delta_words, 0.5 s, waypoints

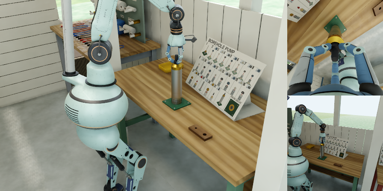R 142 614 1468, 0 100 1, -63 1 -77, 22, tips 0 -19 146, 16 10 147, -16 10 146. Base. Camera 880, -3 49 87, 100 6 0

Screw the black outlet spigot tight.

R left 1 away 1 cw 39 close 14t500516493i481489489m517487489 B500500500
